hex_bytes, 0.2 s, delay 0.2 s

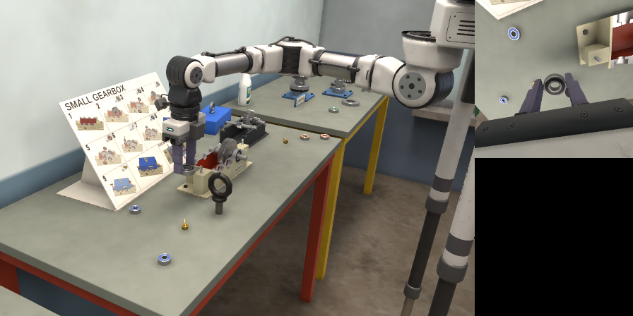R -104 447 982, 0 100 0, 48 0 88, 40. Base. Camera 569, 2 40 92, 100 -5 0

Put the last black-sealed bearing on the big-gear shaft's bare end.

956A5C8018087FD7E1A87800800800
